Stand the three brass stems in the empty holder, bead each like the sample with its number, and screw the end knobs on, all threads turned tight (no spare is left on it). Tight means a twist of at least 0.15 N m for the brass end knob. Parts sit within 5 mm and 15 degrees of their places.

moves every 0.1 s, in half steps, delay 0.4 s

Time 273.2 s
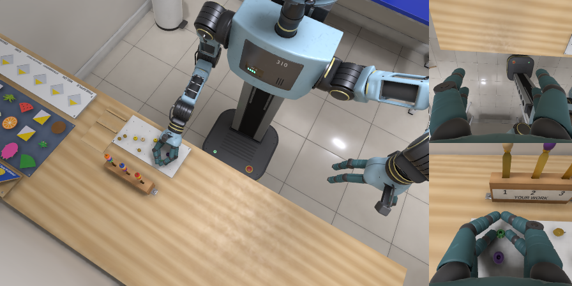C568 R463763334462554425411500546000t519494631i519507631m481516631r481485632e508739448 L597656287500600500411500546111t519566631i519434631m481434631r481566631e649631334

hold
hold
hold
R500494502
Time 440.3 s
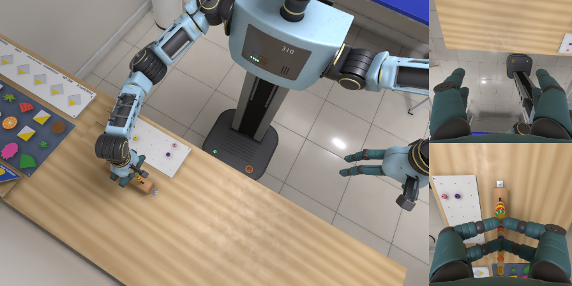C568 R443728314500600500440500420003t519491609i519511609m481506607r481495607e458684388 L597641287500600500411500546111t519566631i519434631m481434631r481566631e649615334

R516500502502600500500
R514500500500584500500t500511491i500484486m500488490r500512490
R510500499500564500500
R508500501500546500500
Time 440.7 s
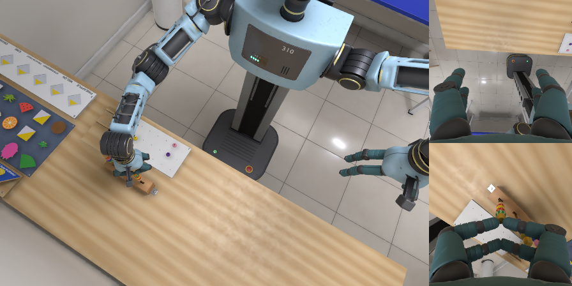C568 R446728316500600499401500486003t519491609i519511609m481505607r481495607e459688390 L597641287500600500411500546111t519566631i519434631m481434631r481566631e650615334

R504500500500528500500t500512490i500483484m500487488r500513488
hold
Ri500482483m500486487r500514487
hold
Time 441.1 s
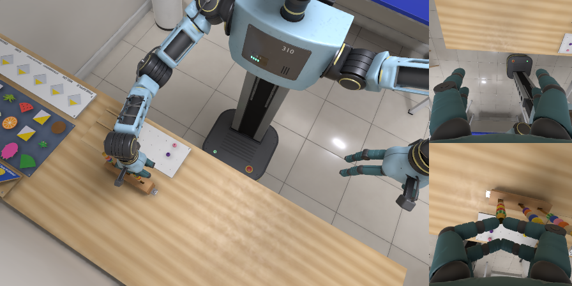C568 R449728315500600500407500536003t519491609i519511609m481505607r481495607e462691389 L597641287500600500411500546111t519566631i519434631m481434631r481566631e649615334

Rt500513489i500481482m500485486r500514486
R500500502500504500500
R504500500500522500500t500514488i500480481m500485485r500515485
R506500499500546500500
R509500495500572500500t500514487i500479479m500484484r500516484
R511500493500588498500e518504486
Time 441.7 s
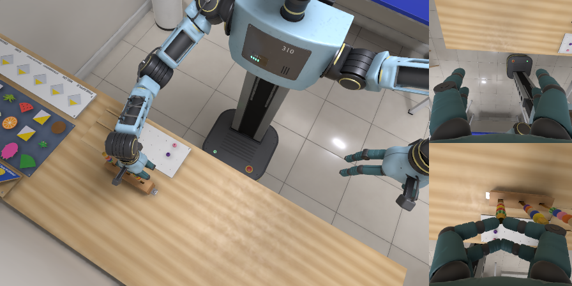C568 R449728315500600500409500541003t519491609i519511609m481505607r481495607e462692389 L597641287500600500411500546111t519566631i519434631m481434631r481566631e649615334

R511500491500594498500e518502484
R509500489500592500500t500515486i500478478m500483483r500517483
R505500490500580500500
R505500492500566500500
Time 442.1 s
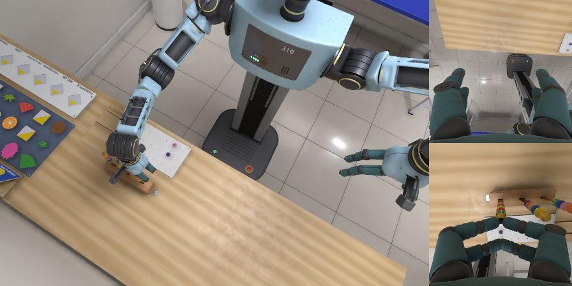C568 R450728315500600500420500560003t519491609i519511609m481505607r481496607e464693388 L597641287500600500411500546111t519566631i519434631m481434631r481566631e649615334

R502500496500548500500
R502500498500534500500
R500500500
hold
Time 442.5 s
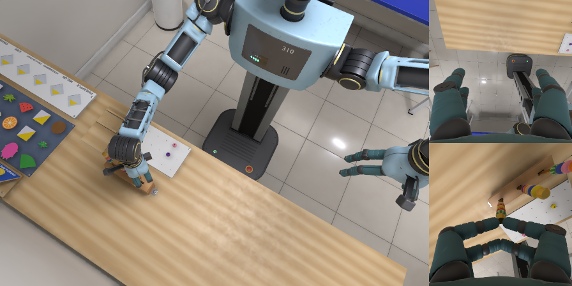C568 R451728312500600500466500594003t519491609i519511609m481505607r481496607e467693385 L597641287500600500411500546111t519566631i519434631m481434631r481566631e650615334

hold
hold
Rt500508494i500487490m500490492r500509492
Rt500499500i500500501m500499500r500499500
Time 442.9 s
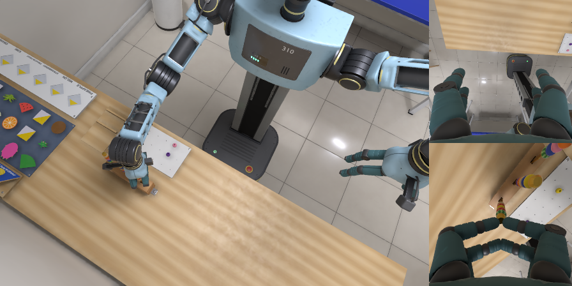C568 R452728312500600500484500599003t519491609i519511609m481505607r481496607e469693384 L597641287500600500411500546111t519566631i519434631m481434631r481566631e650615334

Rt500498500i500502500m500502500r500498500
Rt500495500i500505500m500504500r500496500
Rt500489500i500512500m500511500r500489500
Rt500482503i500519504m500519504r500481504
Ri500513502m500518504r500482504
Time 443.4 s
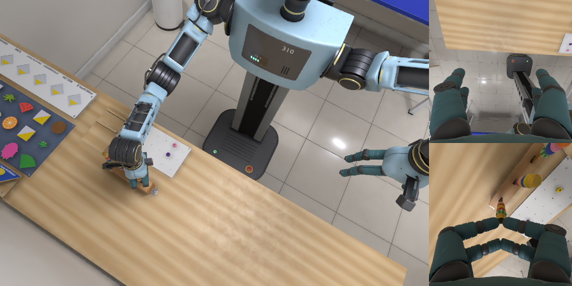C568 R452728312500600500485500599004t519490609i519511609m481506608r481493608e469693384 L597641287500600500411500546111t519566631i519434631m481434631r481566631e650615334

Rt500492502
Ri500502500
Rr500497501
hold
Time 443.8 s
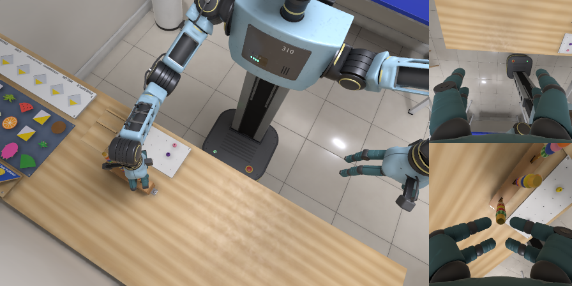C568 R452728311500600500485500599035t519474612i519526612m481521611r481479610e469694384 L597641287500600500411500546111t519566631i519434631m481434631r481566631e650615334

R500498502
R500496502
hold
R502484504496500502500
R501464506492500503500
R508448523485488508500
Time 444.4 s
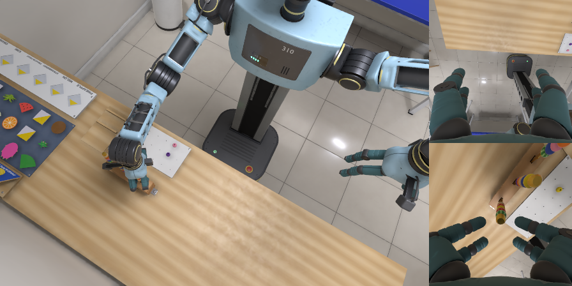C568 R452728311500600500485500599039t519472612i519528612m481527612r481472612e469693384 L597641287500600500411500546111t519566631i519434631m481434631r481566631e650615334

R521442551480466516500
R534450576475446524500e466550589
R542460595475432527500e464548609
R546470599478430532500e464538615
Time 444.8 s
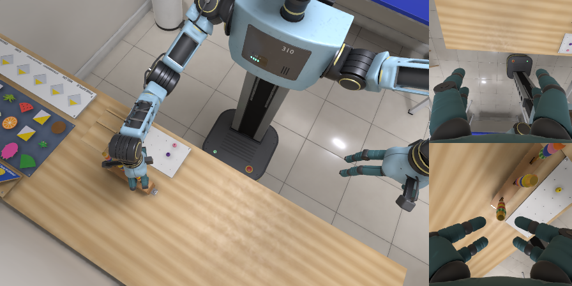C568 R452724312499600497485503599039t519472612i519528612m481527612r481472612e468694384 L597641287500600500411500546111t519566631i519434631m481434631r481566631e650615334

R542476593480434534500
R536482578480444534500
R528486561478456532500
R518490540481472524500
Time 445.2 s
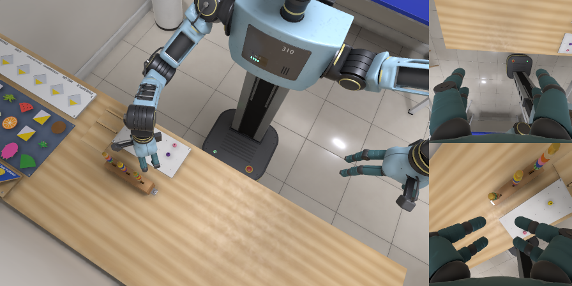C568 R457716323488597480454513588039t519472612i519528612m481527612r481472612e464701397 L597641287500600500411500546111t519566631i519434631m481434631r481566631e650616334

R510494523
R503498508495494506500
hold
hold
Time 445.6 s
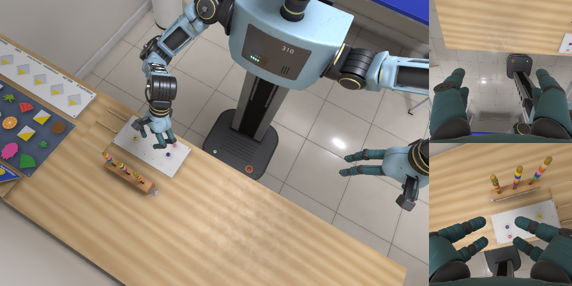C568 R463713336478590462427510568039t519472612i519528612m481527612r481472612e459705416 L597641287500600500411500546111t519566631i519434631m481434631r481566631e649615334

hold
R488500499512496503500t500509497i500491497m500491497r500509497
R473504493521492506500
R454508483528486501500t500508498m500492498e480468462
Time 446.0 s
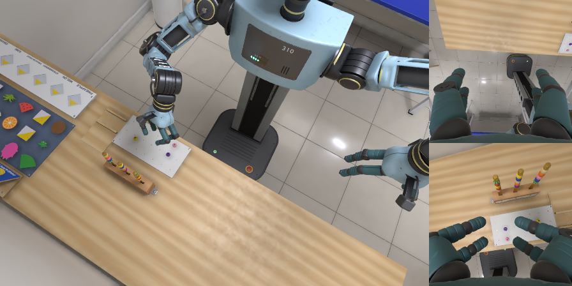C568 R463712337476588458424509564039t519472612i519528612m481527612r481472612e458705422 L597641287500600500411500546111t519566631i519434631m481434631r481566631e649615334

R440512475529482491500t500505497i500492496m500492496r500507496e467454468
R431512472528480483500t500501499i500499499m500499499r500501499e461440470
R427512472528478481500i500499500m500500501r500501500e459432467
R425512472528478481500t500499501m500501501e470434457
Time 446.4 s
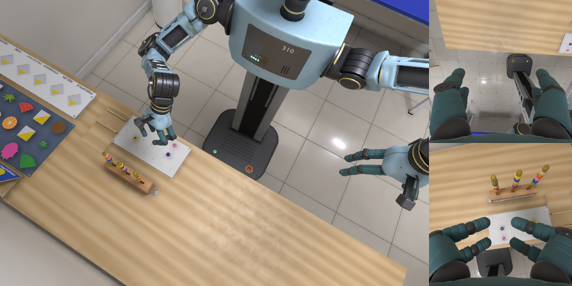C568 R461713336475590464422503562025t519480610i519521610m481521609r481479610e457704419 L597641287500600500411500546111t519566631i519434631m481434631r481566631e649615334

R425512472528480481500t500500501m500501501e486446444
R431518468528482483500e501458434
R441528468526484487500
R457540471519488492500
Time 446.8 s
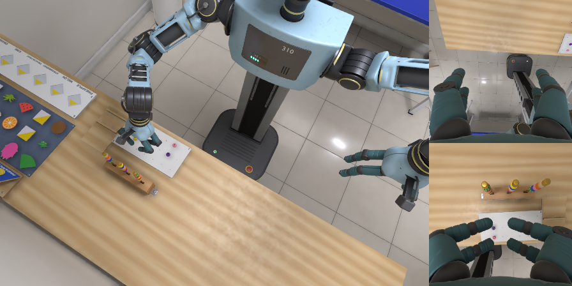C568 R449716331487597479415500553019t519482608i519518608m481518609r481482608e451695413 L596641287500600500411500546111t519566631i519434631m481434631r481566631e649615334

R472546477513494495500
R486542484506498499500
R495534491
R500522498
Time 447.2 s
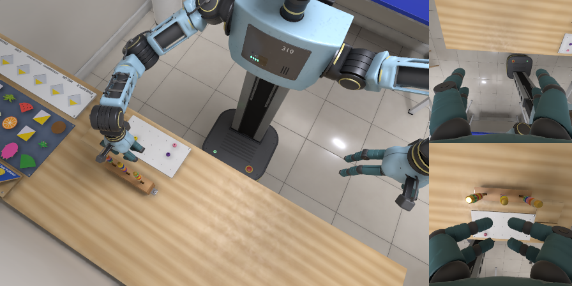C568 R437720325499600497410501543019t519482609i519518609m481518609r481482609e451686400 L596641287500600500411500546111t519566631i519434631m481434631r481566631e649615334

R502514502
R502506504500500500500
R502504504
hold
